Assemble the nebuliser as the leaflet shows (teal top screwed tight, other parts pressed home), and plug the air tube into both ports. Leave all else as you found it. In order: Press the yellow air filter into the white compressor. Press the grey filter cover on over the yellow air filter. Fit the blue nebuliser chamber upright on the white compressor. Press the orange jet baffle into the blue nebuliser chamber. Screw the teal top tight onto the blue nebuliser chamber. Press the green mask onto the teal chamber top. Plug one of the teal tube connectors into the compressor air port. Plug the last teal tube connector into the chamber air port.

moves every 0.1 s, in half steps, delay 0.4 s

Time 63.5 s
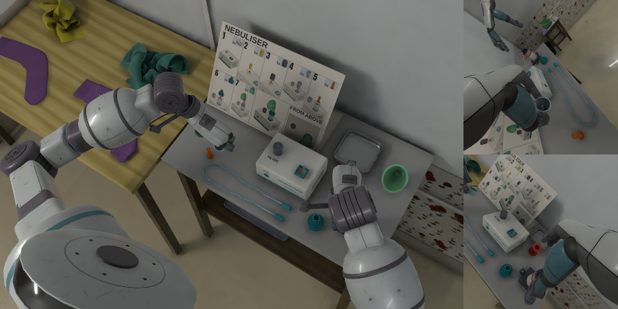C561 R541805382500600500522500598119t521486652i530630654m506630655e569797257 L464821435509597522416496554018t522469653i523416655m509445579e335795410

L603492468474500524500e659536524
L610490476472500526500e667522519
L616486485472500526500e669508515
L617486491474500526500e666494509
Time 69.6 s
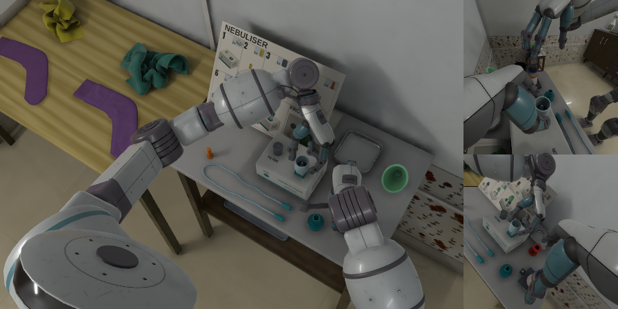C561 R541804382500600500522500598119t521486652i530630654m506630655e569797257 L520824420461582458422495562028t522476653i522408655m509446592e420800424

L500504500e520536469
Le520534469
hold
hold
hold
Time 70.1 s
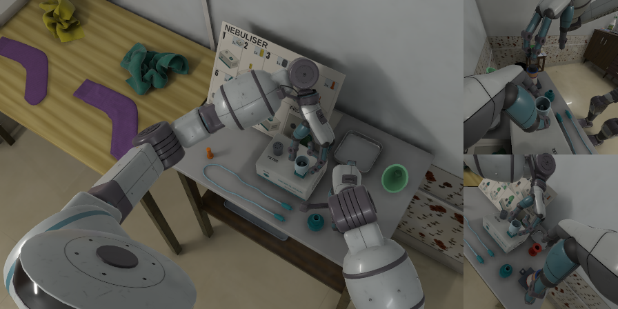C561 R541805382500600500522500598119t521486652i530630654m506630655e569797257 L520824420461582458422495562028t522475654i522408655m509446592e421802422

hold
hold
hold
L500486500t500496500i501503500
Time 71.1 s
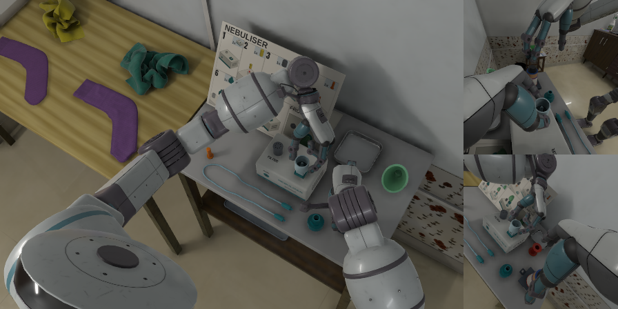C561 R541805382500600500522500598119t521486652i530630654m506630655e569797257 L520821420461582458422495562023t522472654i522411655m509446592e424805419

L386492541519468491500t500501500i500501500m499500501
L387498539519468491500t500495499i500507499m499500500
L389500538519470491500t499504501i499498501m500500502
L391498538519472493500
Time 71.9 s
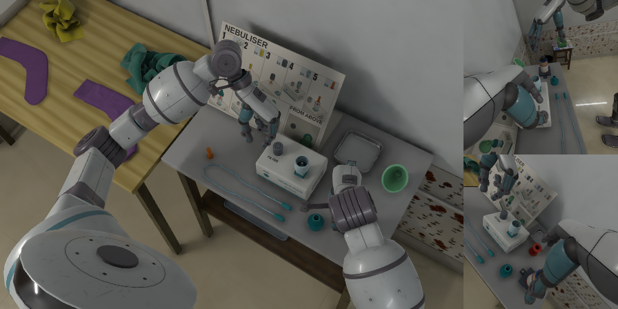C561 R541805382500600500522500598119t521486652i530630654m506630655e569797257 L486811433485594468405495530010t522463652i523420654m508446592e374804422

L424542526518472497500e438558415
L432572521518470499500e441560409
L445586516522470502500e443546411
L459592511520474502500
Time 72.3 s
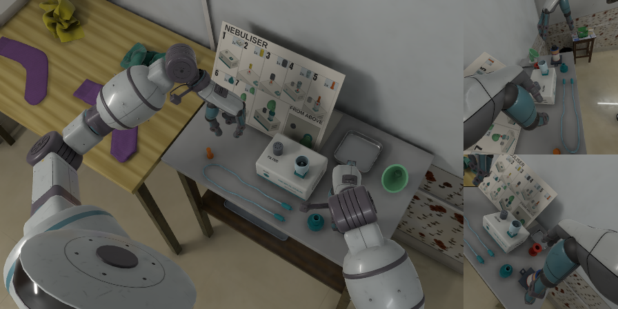C561 R541805382500600500522500598119t521486652i530630654m506630655e569797257 L465812440495598479401497510016t521468653i523416655m509446593e346798415

L471584506514482501500
L486568503508488503500
L496550502
L500532500
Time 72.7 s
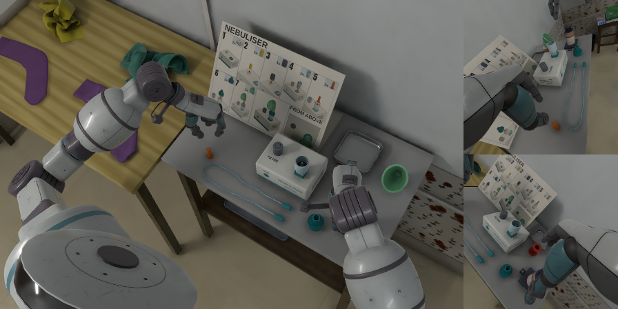C561 R541805382500600500522500598119t521486652i530630654m506630655e569797257 L452824445500600492401499488016t521468653i523416655m509446593e333809397

L500516500502500500500
hold
hold
L504512496
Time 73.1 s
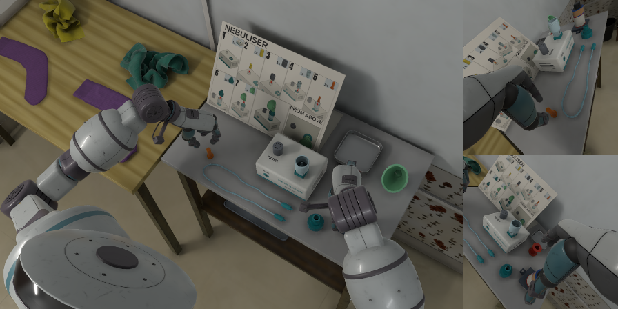C561 R541805382500600500522500598119t521486652i530630654m506630655e569797257 L448838447500600499402500479016t521468653i523416655m509446593e329814387

L508526497
L506536496
L502532500
L498520500
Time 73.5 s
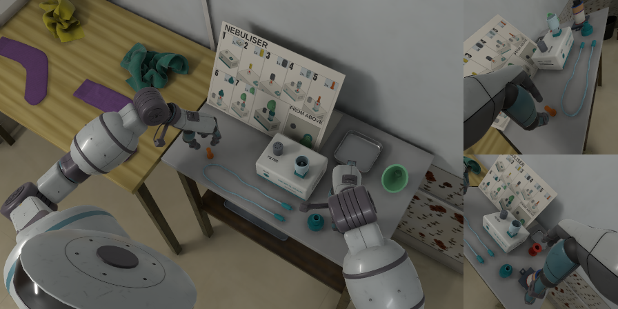C561 R541805382500600500522500598119t521486652i530630654m506630655e569797257 L448840447500600500402500479016t521468653i523416655m509446593e329815386

L498508500
hold
hold
Lt500496500i500504500
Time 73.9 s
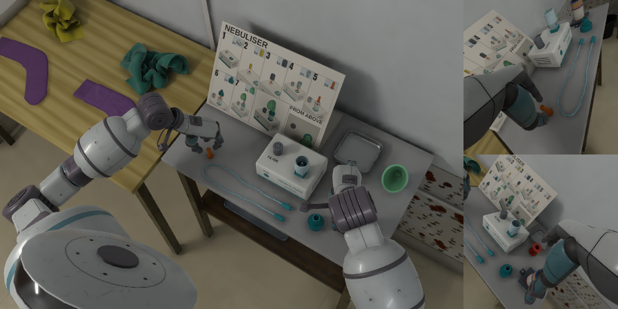C561 R541805382500600500522500598119t521486652i530630654m506630655e569797257 L449846446500600500402500479016t521468653i523416655m509446593e330817384

Li500503499
Lt501489498i501510498m500500498
Lt500498500i500503500m500500501
Lt500497500i500502500m499500500
Lt501490497i502509497m500500497
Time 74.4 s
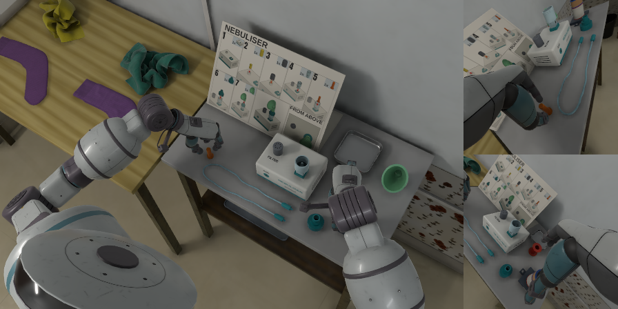C561 R541805382500600500522500598119t521486652i530630654m506630655e569797257 L449847446500600500402500479013t521466653i523418655m509446593e330817383

Lt500500501i500501500m500500501
Li499497501
Lt500496499i500502499m500500501
Lt501484495i502514496m500500496
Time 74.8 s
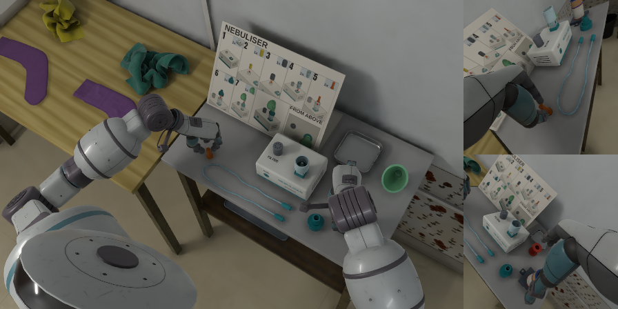C561 R541805382500600500522500598119t521486652i530630654m506630655e569797257 L449847446500600500402500479005t521460653i524423654m508446592e330817383

Lt502477492i503521493
Lm500500496
L502494500i503518493m500500496
L502480500m500500496e504500504
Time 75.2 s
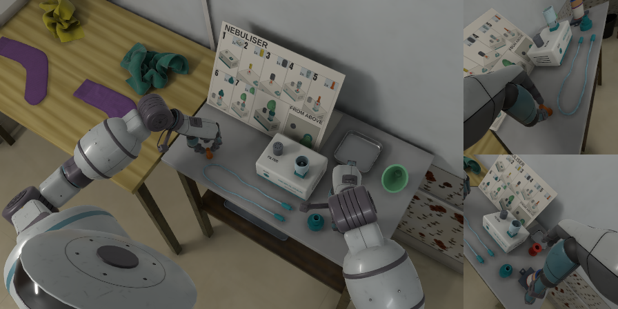C561 R541805382500600500522500598119t521486652i530630654m506630655e569797257 L449847446500600500402500479001t522457652i524426653m509446592e330817383

L510460505m500500496e511494519
L525440512t504481493m500500496e523488540
L549426518e539484561
L569424515m500500496e559484571
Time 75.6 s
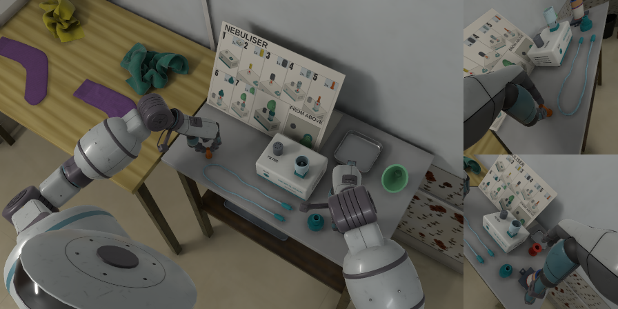C561 R541805382500600500522500598119t521486652i530630654m506630655e569797257 L449846446500600500402500479000t521456652i524428653m509446586e330817384

L584430502498500500500e571490568
L592438483e578498560
L597446467m500498499e584506551
L599448460e593508543
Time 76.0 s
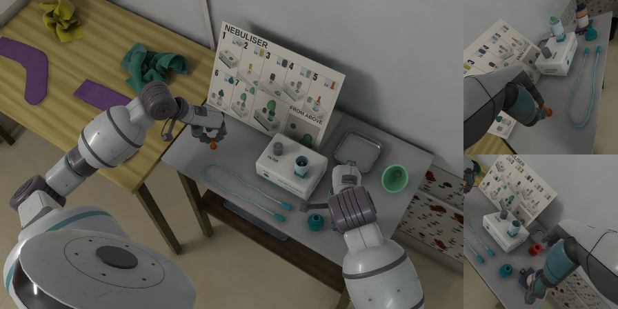C561 R541805382500600500522500598119t521486652i530630654m506630655e569797257 L455833449500600500402500479000t521455652i524428653m509446582e334815391

L600448458e597508538
L598454453e602510532
L596460449498502500500e604510524
L597462443e607510518
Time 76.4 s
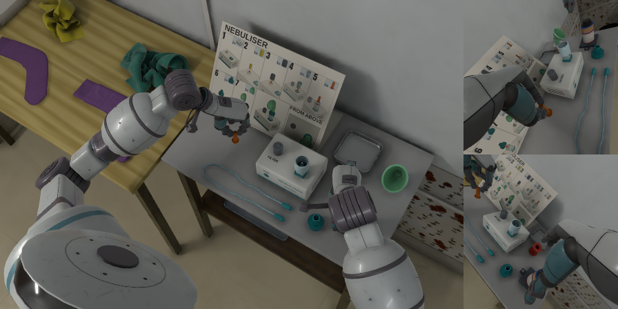C561 R541805382500600500522500598119t521486652i530630654m506630655e569797257 L475821445499600499402499478000t521455652i524428653m509445579e351814404

L597464441
L595468439
L589470443
L578478448
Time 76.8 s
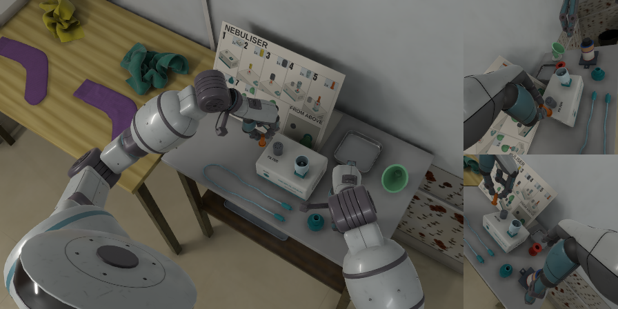C561 R541805382500600500522500598119t521486652i530630654m506630655e569797257 L495811435499600499402499479000t521455652i524428653m509444579e372816412

L557492462
L530508480
L508516495
L498512500
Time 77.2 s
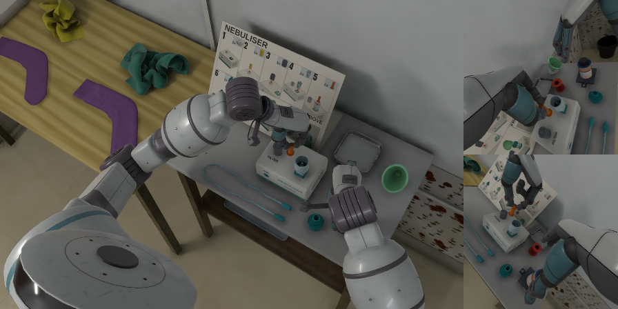C561 R541805382500600500522500598119t521486652i530630654m506630655e569797257 L514805423499600499402499479000t521455652i524428653m509444579e394816414

hold
L500500500
hold
hold
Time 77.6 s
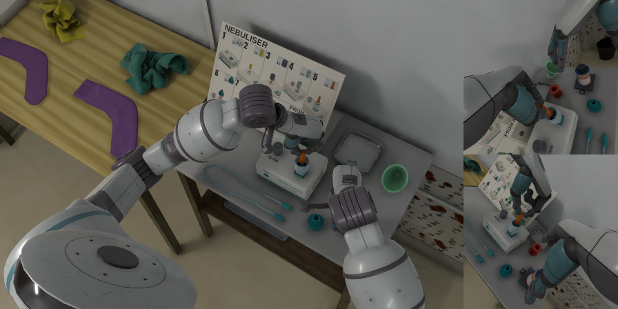C561 R541805382500600500522500598119t521486652i530630654m506630655e569797257 L520806419499600499402499479000t521455652i524428653m509444579e402817413

hold
L498504500500500498500
L496508498500500494500
L496512496503500492500
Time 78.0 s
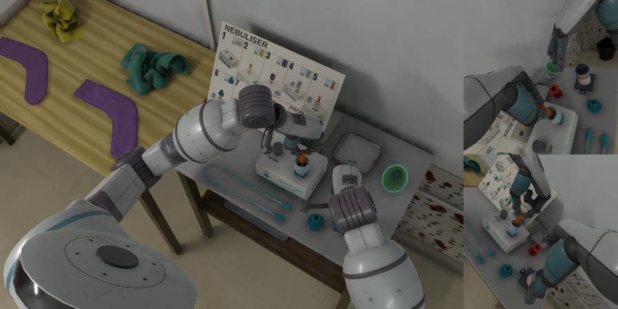C561 R541805382500600500522500598119t521486652i530630654m506630655e569797257 L520806419499600499402499479000t521455652i524428653m509444579e402817413

L496512496503500492500t505481494
L496510498502500494500
L498512500502500496500
L498512500502500496500
L500512498
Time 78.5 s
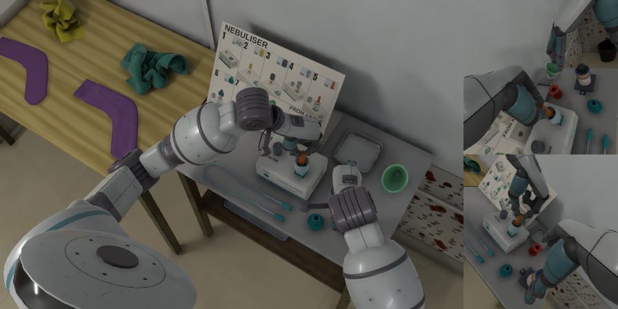C561 R541805382500600500522500598119t521486652i530630654m506630655e569797257 L520808419503600500402503479000t521455652i524428653m509444579e399819412

L500512498
L500514498
L500514500
L500514502
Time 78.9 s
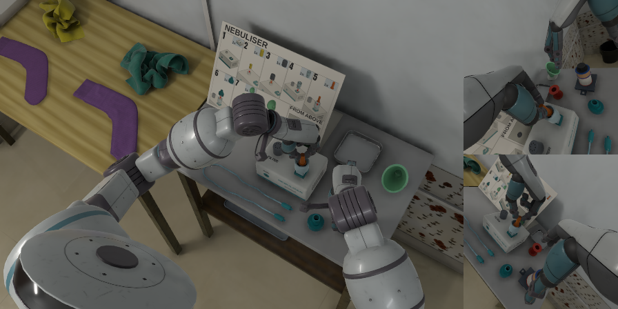C561 R541805382500600500522500598119t521486652i530630654m506630655e569797257 L519810418506600501402506479000t522456652i524428653m509444579e396821410

L500512502
L500512500
L500510500
hold
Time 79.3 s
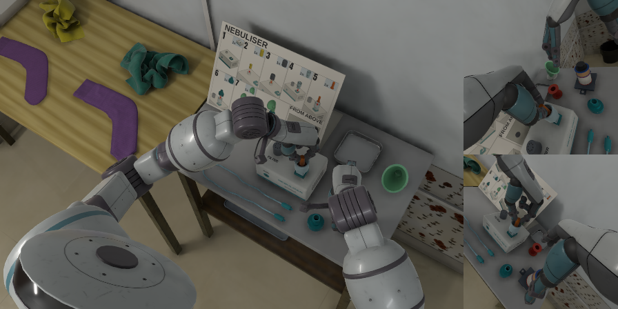C561 R541805382500600500522500598119t521486652i530630654m506630655e569797257 L519813418507600501402507479000t522456652i524428653m509444579e394822409

hold
hold
Lt502490497i502509497
L500500500t499500500i500501500
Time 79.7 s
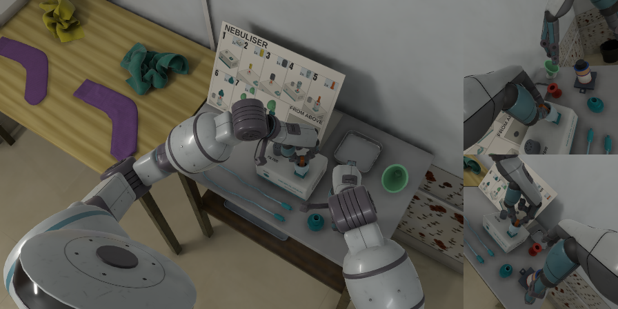C561 R541805382500600500522500598119t521486652i530630654m506630655e569797257 L519815418507600501402507479000t522456652i524428653m509444579e393823408

Lt500501500i500499500
hold
Lt501500500i500499500
Lt501501500
Li500499500
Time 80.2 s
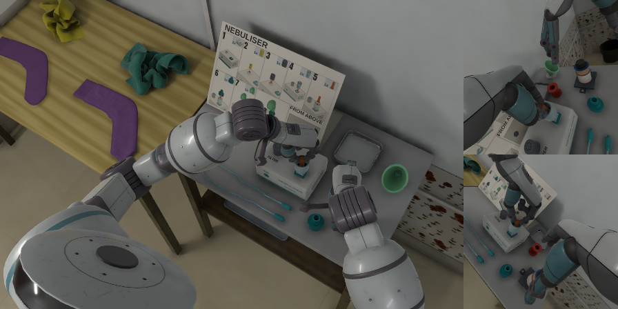C561 R541805382500600500522500598119t521486652i530630654m506630655e569797257 L519815418507600501402507479001t522456653i524427654m509444579e393823408

hold
hold
hold
L500490500t499503500i499499500m500502504
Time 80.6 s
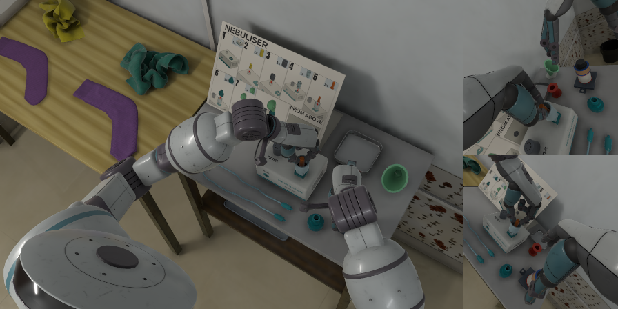C561 R541805382500600500522500598119t521486652i530630654m506630655e569797257 L519815418507600501402507479003t522458653i524425654m509444579e393823408

L500478500i499498500m500501504
L500472500t499503501i499498501m500500507
L500476500i500498501m500500504
L502484500t500501500m500503506
Lm500502505
L500500500m500501504
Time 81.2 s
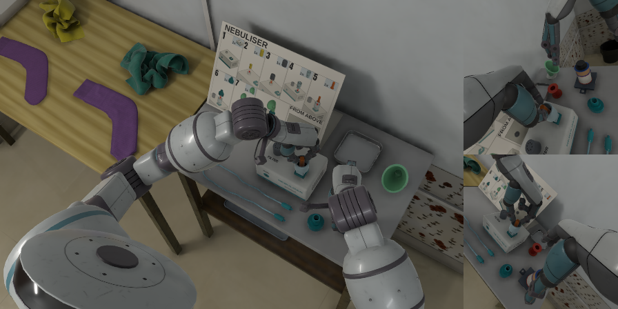C561 R541805382500600500522500598119t521486652i530630654m506630655e569797257 L519813418507600501402507479006t522461653i524423654m509445582e394822409

Lt500498500i500502500m500498504
Lt500495500i500505500
Li500505500
Lt500496500i501505500
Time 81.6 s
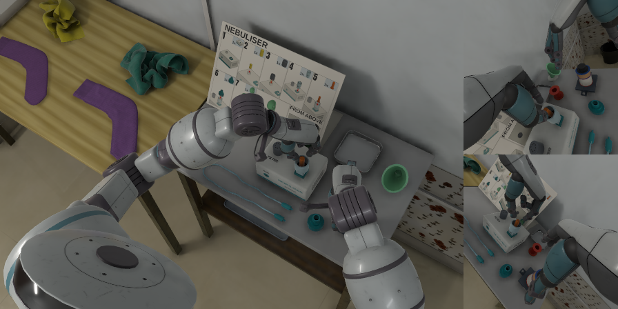C561 R541805382500600500522500598119t521486652i530630654m506630655e569797257 L519809418507600501402507479007t521462653i524422655m509447589e396821410

Lt500496500i501505500
Lt500496500i501505500
Lt500496500i500505500
Lt500496500i500505500
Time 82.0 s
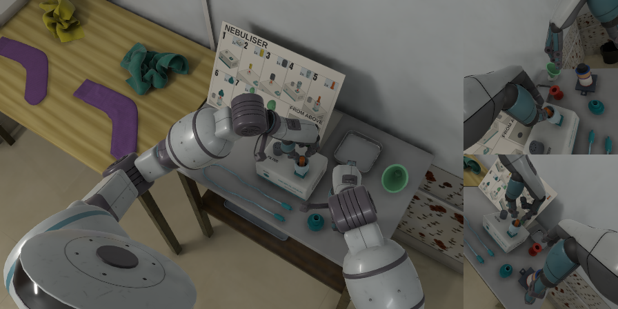C561 R541805382500600500522500598119t521486652i530630654m506630655e569797257 L519809418507600501402507479002t521458653i524426655m509446593e395821410

Lt500496500i500504500
L500506500t500496500
L500514500t500497499i501506498m500500499
L500518500t500496498m500501496
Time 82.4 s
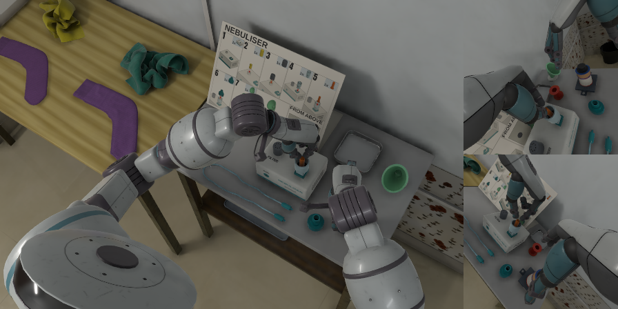C561 R541805382500600500522500598119t521486652i530630654m506630655e569797257 L519809418507600501402507479000t522454653i525431655m509445593e395821410

L500518500t500497499i500503499m500500496
L500518500t500493499i500504499m500500498
L500520500t501490498i501506498m500500499
L500520502e495512488
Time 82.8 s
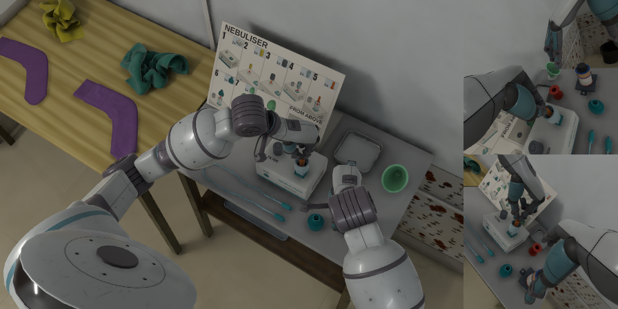C561 R541805382500600500522500598119t521486652i530630654m506630655e569797257 L519811418507600501402507479000t522451654i525435655m509445593e395821409

L500528502
L500534500m500500499
L500540502
hold
